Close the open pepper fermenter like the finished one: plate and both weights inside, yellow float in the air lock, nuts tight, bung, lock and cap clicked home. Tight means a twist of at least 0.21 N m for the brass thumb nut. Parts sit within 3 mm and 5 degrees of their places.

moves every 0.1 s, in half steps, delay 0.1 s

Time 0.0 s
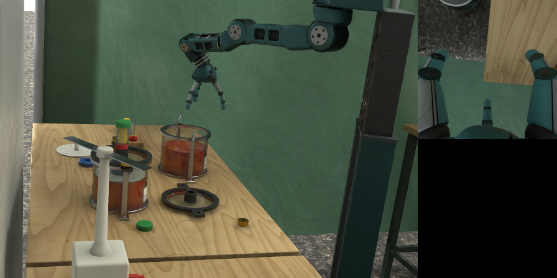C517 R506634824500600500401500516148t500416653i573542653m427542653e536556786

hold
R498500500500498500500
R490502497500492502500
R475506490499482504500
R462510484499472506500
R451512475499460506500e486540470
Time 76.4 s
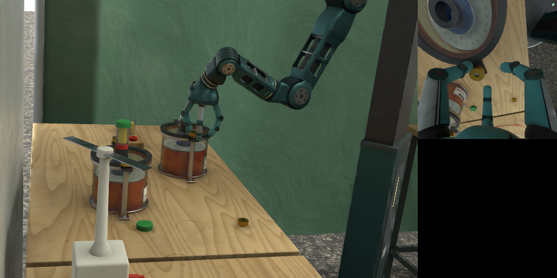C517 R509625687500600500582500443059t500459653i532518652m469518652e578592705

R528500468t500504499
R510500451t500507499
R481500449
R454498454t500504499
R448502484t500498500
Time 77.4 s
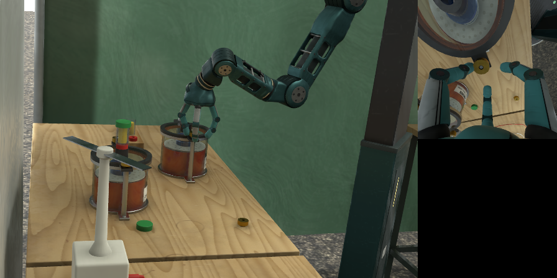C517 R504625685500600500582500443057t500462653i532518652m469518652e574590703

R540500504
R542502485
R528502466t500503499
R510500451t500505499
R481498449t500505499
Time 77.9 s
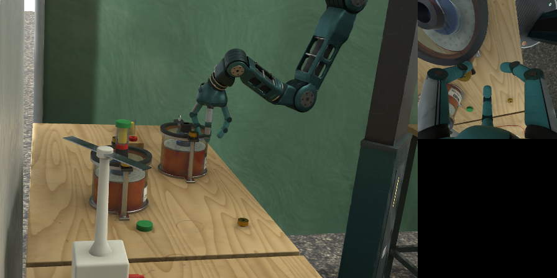C517 R514625683501600501581500441056t500463652i532518652m469518652e579592703

R454498454t500503500
R448502484t500498501
R453502518t500495501
R476500540t500496501
R499498547t500495501
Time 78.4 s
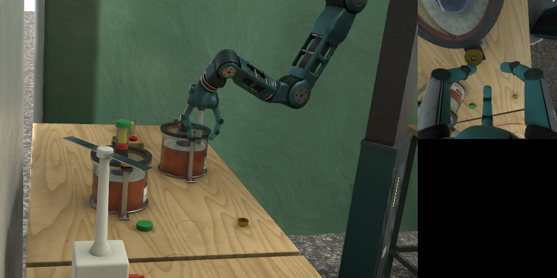C517 R503625680501600500582500443054t500466652i532518652m469518652e573589701

R520498539
R534500526
R540500504
R540502486
R528500466t500504499
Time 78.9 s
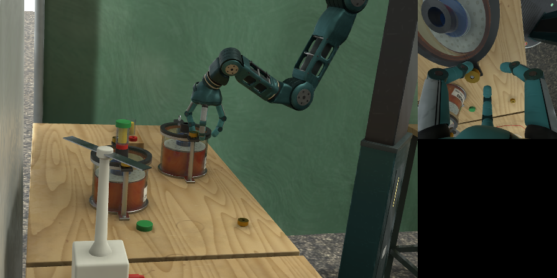C517 R511625686500600500582500442059t500459653i532518652m469518652e579593705

R510500451t500506499
R482498451t500506499
R454498456t500503499
R448502484t500498500
R452504516t500496501
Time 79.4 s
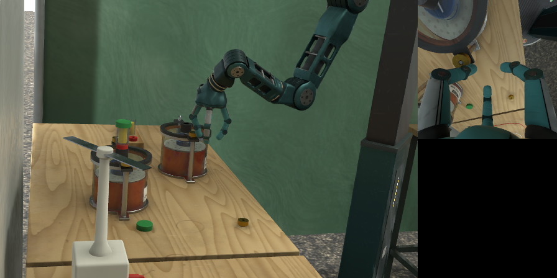C517 R507625677500600500582500442053t500468651i532518652m469518652e574589700

R473500538t500496501
R498498547t500495502
R509498533t500497501
R507500513
R502500500
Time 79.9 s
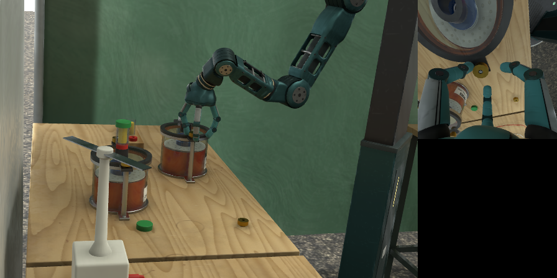C517 R504625685500600500582500443057t500462653i532518652m469518652e574590703

hold
Rt500502500
hold
R507500505t500503499
R522500510
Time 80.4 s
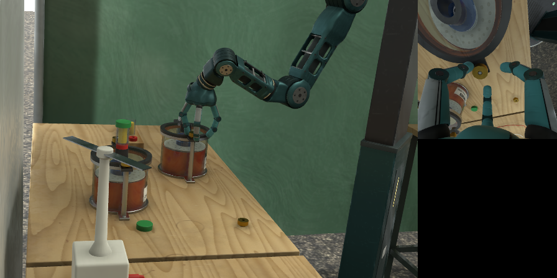C517 R504625685500600500582500443057t500462653i532518652m469518652e574590703

R535500509t500503499
R542500495
R538500478t500506499
R522500457t500508499
R497498447
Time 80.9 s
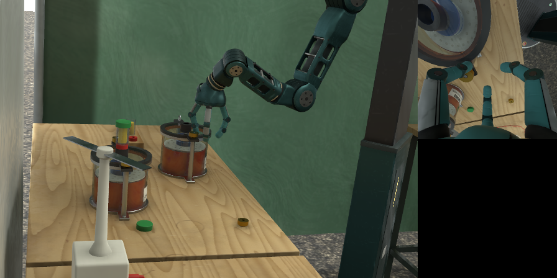C517 R513625685500600500581500442057t500461653i532518652m469518652e580593704

R467498452t500504499
R452502475
R454502505t500498500
R468500531t500497501
R490498543t500496501
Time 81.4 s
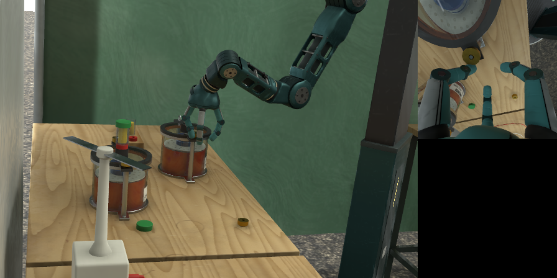C517 R504625680501600500582500443054t500467652i532518652m469518652e573589700

R510498541
R530500535t500498500
R539500519
R545500499t500503499
R540500477t500506499
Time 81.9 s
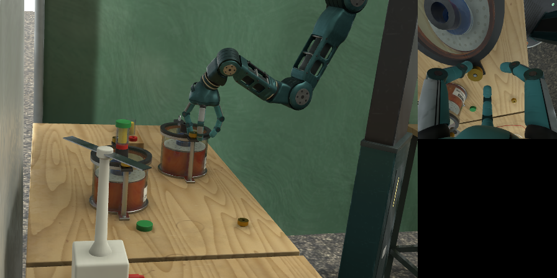C517 R510625686500600500582500443060t500457653i532518652m469518652e578592705

R524502456t500508499
R499500447t500509499
R470500445t500509499
R448500458
R448504495
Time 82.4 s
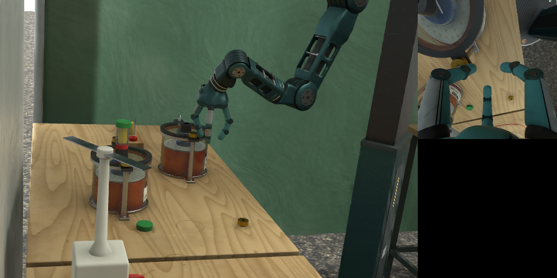C517 R510625678500600500581500442052t500470651i532518652m469518652e575590700

R463502528t500496500
R489496547t500496500
R511496543
R526498525
R531500510t500501500
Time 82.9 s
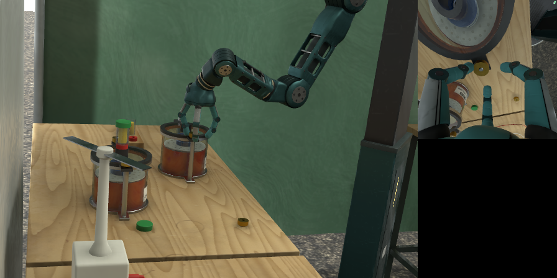C517 R504625685500600500582500443057t500462652i532518652m469518652e575590703

R531502502t500503500
R533502499t500506499
R532502497t500508499
R525502501t500510499
R511500514t500508499
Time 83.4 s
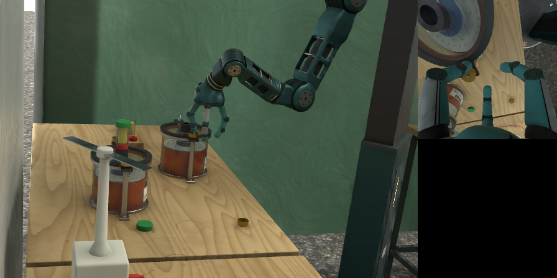C517 R512625687500600500582500442057t500461653i532518652m469518652e580593705

R488500521t500503499
R451500512t500498500
R432500489
R446500456
R477500446t500499500
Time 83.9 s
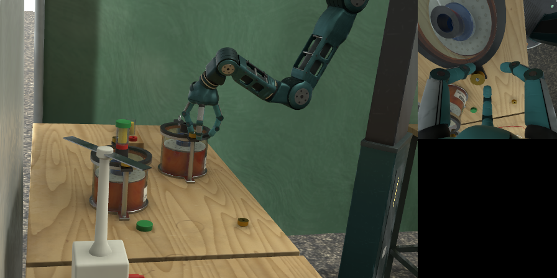C517 R502625687501600500582499443055t500465652i532518652m469518652e572589702

R510498471t500499500
R529498504
R529498523
R526500525
R531502520
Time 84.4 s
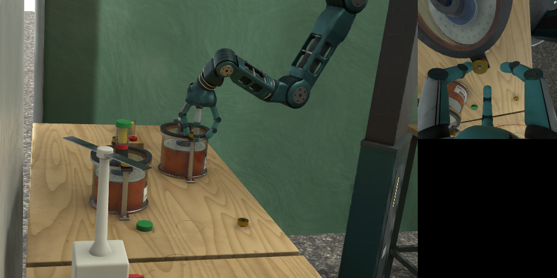C517 R505625684499600500582500443059t500459653i532518652m469518652e575591703

R537502509t500507499
R537500501t500508499
R531500502t500510498
R515500515t500509498
R488500523t500504499
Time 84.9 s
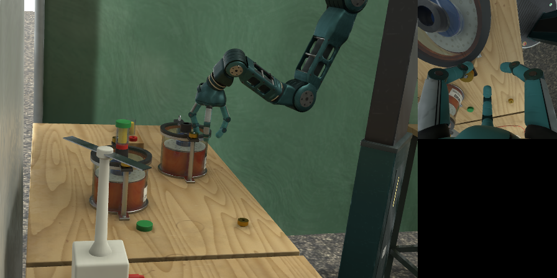C517 R513625687500600500582500443055t500466652i532518652m469518652e581593706

R450502514t500498500
R431502490t500497501
R446500456t500497501
R476498444
R510498471
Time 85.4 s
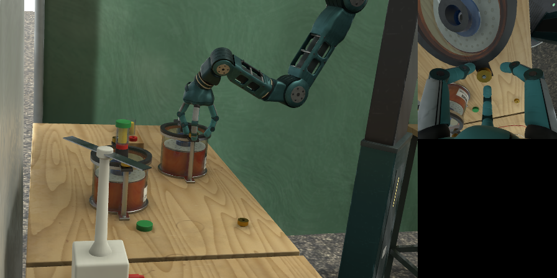C517 R500625682501600500582499443055t500464652i532518652m469518652e571588701

R530498506
R529498523
R528500525
R533502520
R535502509t500507498
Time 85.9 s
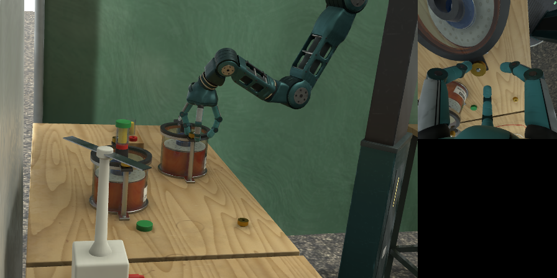C517 R506625685499600500582500443060t500458654i532518652m469518652e576591704

R537502502t500509498
R531500502t500510498
R517500513t500511498
R488500523t500502500
R450500514t500497501
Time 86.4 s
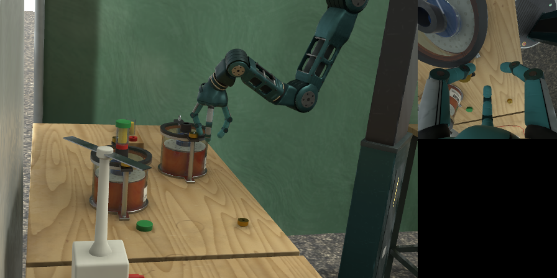C517 R512625689500600500582500443053t500468651i532518652m469518652e580593706

R431500500
R449500488
R475500487
R492498491
hold
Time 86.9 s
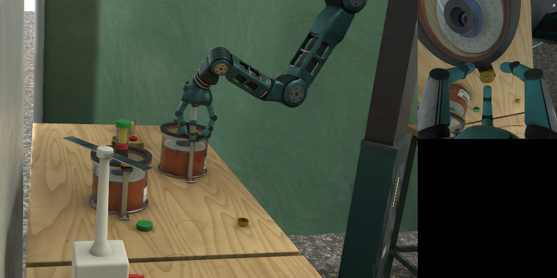C517 R500625687501600500582499443055t500464652i532518652m469518652e571589703

hold
hold
hold
R500502500500472500500t500502500i499499500m501499500
R500502500500446500500t500505500i496498500m504498500
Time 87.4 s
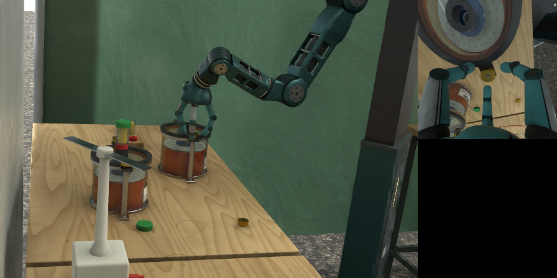C517 R500625687500600500586500450055t500465652i532518652m469518652e572590704

R502500500500436500500
R502500502500436500500t500505500i496498500m504498500
R500500502498436500500t500505500i496498500m504498500
R498502500498442500500t500505500i496498500m504498500
R498500500500464502500t500505500i496498500m504498500
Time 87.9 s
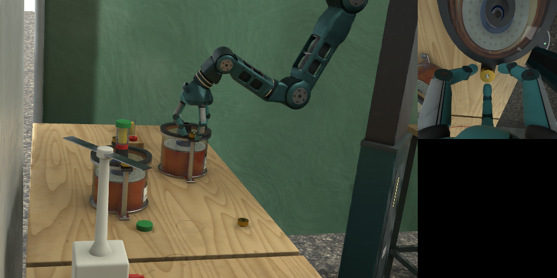C517 R500626687500600500600500506041t500473652i526515652m475515652e576592709

Rt500505500i496498500m504498500
R502500500500498500500t500505500i496498500m504498500
Rt500505500i496498500m504498500
Rt500505500i496498500m504498500
Rt500505500i496498500m504498500
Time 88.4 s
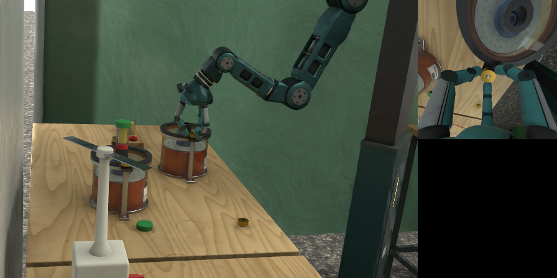C517 R501625687500600500599500512028t500480652i521512652m480512652e576592709

Rt500499500i499499500m504498500
Rt500508496i490494495m509495495
Rt500523487i472484482m528484482
R500500500500502500500t500535477i460477466m539477466
R500500500500518500500t500529482i466480474m533481474
R500498502500536500500t500531480i463479470m536479471
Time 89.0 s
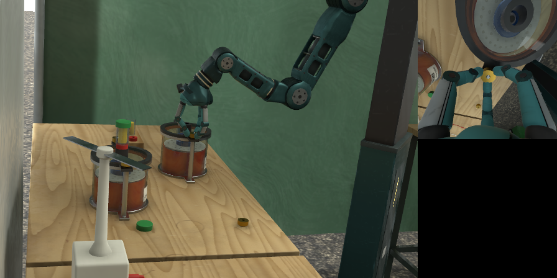C517 R500626687500600500600500510021t500483652i518511651m483510651e576592709

R500498502500548500500t500533477i460476465m538478466
R502498502500558500500t500536474i457475459m541476461
R502498502500566500500i456474458
R504498501500570500500
R504498501500572500500i456475459
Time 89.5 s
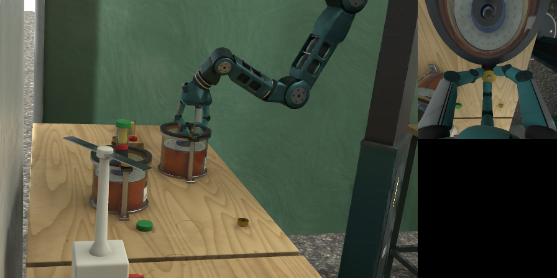C517 R500626687500600500589500454020t500484651i519511651m485509651e573590705

R504498501500574500500
R506498499500570500500
R506498499500564500500
R505498497500556498500
R505498497500548498500
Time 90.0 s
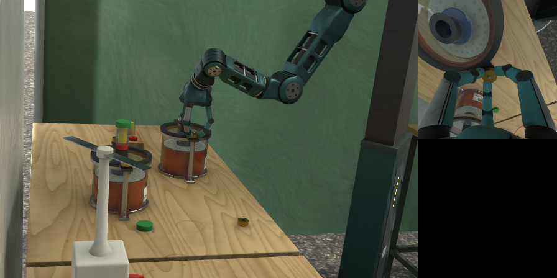C517 R500626688500600500552500414020t500485651i520511652m485509651e566585700

R505498497500530500500t500534475m540478462
Rm539478462
Ri455474458m540479462
Rm540479463
Rt500526483i463478472m532483475
R507496494t500510495i485491493m513493493
Rt500499500i500500501m500500501
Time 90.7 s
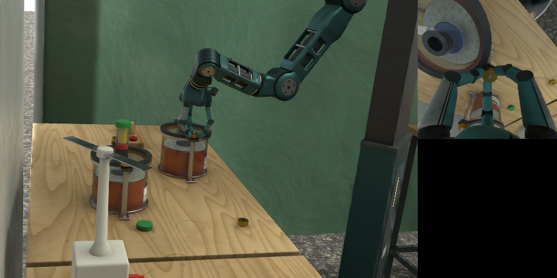C517 R500626688500600500537500407020t500485651i520512652m485509651e564584699

Rt500499500i501500500m499500500
Rt500499499i501500499m499501499
Rt500500499i501501499m499501499
R504496499t500495499i504503500m495503500
R504482499t500487500i509505500m488507501
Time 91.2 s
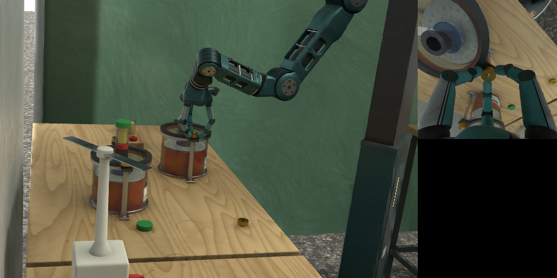C517 R500625687500600500536501407027t500479652i522513652m483510651e564584699

R502466498500498500500t500482500i510506500m487508501
R498462488500488502500t500488501i507504500
R495468476500476502500t500496501i503501501m495503501
R499480457501458504500
R505494438501444506500
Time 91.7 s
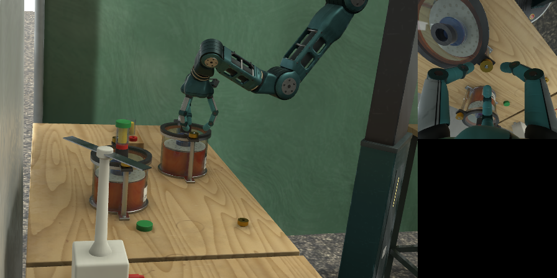C517 R500617684498600500548501412056t500463652i532518653m469518652e564583696

R524510419502438502500
R542520408502436498500
R555530403502438498500
R559538402499438496500
R559542402499438496500
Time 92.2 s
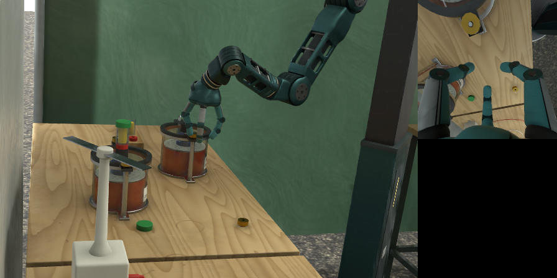C517 R509622660498600501589502454056t500464653i532518653m469518653e575587691

R557542400500438498500
R559544402498438498500
R561544402498438498500
R562544403498440498500
R560546406498440498500
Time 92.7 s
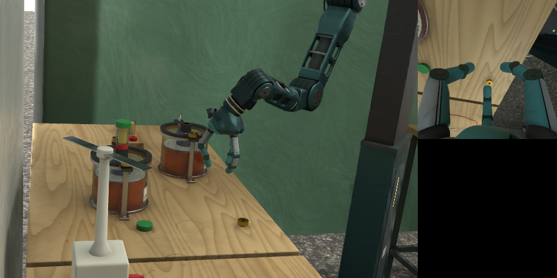C517 R526634632500600501599500512056t500464653i532518653m469518653e583587685

R557550413498444498500
R550550424498452500500
R531546453498470500500
R512540479498488500500
R503524495498496498500
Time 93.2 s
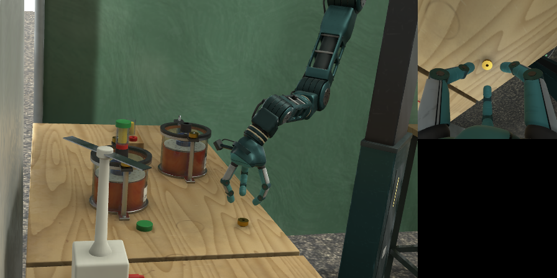C517 R538647613500600501586500551056t500464653i532518653m469518653e585585679

hold
hold
hold
R502524500t500503500i497498500m503498500
R504548501t500505500i495497500m505497500
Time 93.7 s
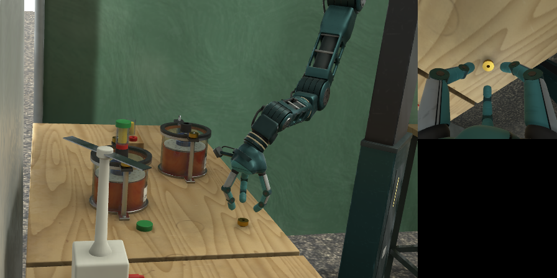C517 R538650613500600500586500552056t500464653i532518653m469518653e585585679

R505550503500500502500t500505500i495497500
R502540502t500505500i495497500m505497500
R500530500t500505500i495497500m505497500
R500520500t500505500i495497500m505497500
R500510502t500505500i494497500m505497500
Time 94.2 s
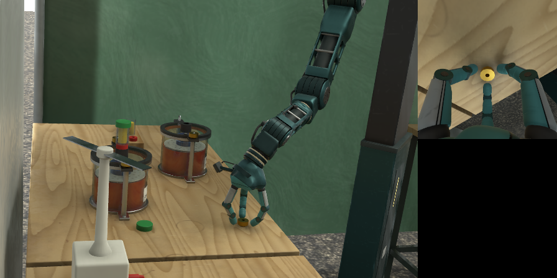C517 R539661613500600500586500552039t500472653i524514653m476514653e585584677

R500504500498500500500t500505500i494497500m505497500
Rt500505500i494497500m505497500
Rt500505500i494497500m505497500
Rt500505500i499499499m502499500
R500502500t500504498i493496497m506497497
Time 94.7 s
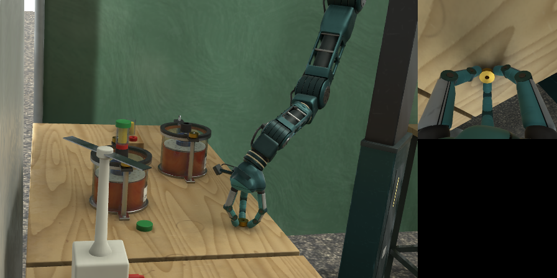C517 R539662613500600500586501552026t500479653i519511654m481511653e585584678

Rt500512494i483490491m516491491
Rt500519490i474485484m525486484
Rt500521489i472484482m527485482
R500496500
R498482500m526485483
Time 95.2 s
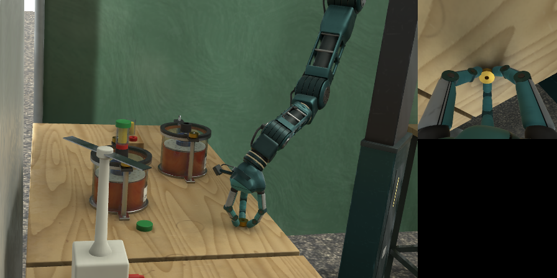C517 R539662614500600500586500552022t500480652i516510652m483510652e585584678

R495464507500502500500i474485483
R482444532500510500500
R467432560500518500500
R458432584500524500500
R455438597502526498500
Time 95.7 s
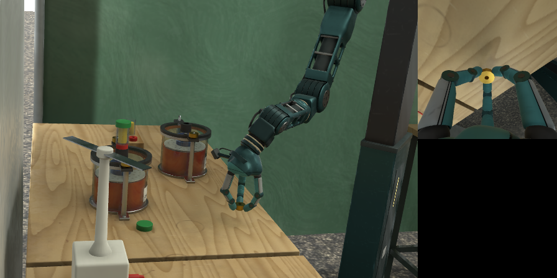C517 R534649622499600499590501543022t500480652i516510652m483510652e586589688

R454442601502528498500
R454442601502528500500
R454440602502528500500
R454440602502530500500
R452442602502530502500
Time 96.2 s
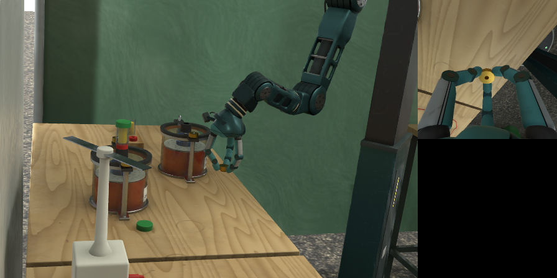C517 R521631653500600499599500515022t500480652i516510652m483510652e584593699

R452444604502528502500
R452448606502528500500
R453450608502530500500
R453456610500530500500
R454464612500530500500
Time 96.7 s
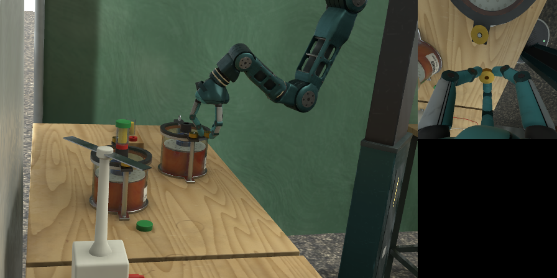C517 R509618679500600499600500491022t500480652i516510652m483510652e577592706

R454470614502530500500
R456474615502530500500
R454480616502528500500
R454482614502528502500
R454482614502530502500
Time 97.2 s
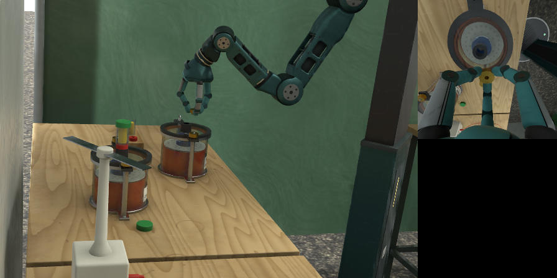C517 R497611711500600499593500463022t500480652i516510652m483510652e567588715

R458484611500528500500
R466494593500522500500
R475508568502516502500t500521489m525485484
R487524537502510502500
R496532511
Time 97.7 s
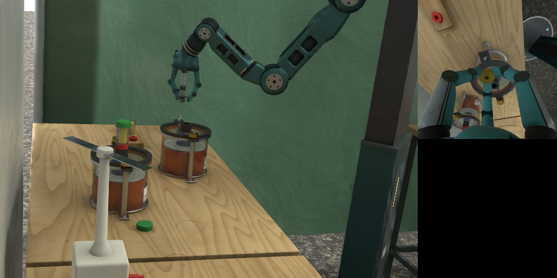C517 R488610736500600499583500445022t500480652i516510652m483510652e561585723

R500522500
hold
hold
R500508498
R499516496
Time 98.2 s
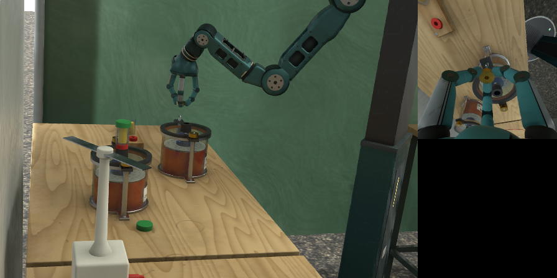C517 R488614736500600500583500444022t500480652i516510652m483510652e562586723

R501518496502500500500
R501518496
R500516498
R500516498
R498514500
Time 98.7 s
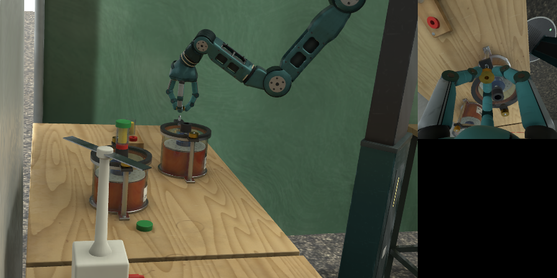C517 R488619736500600501583501444022t500480652i516510652m483510652e564587723

R500512500
R500516500
R500520500
R500518500
R500516498502504502500
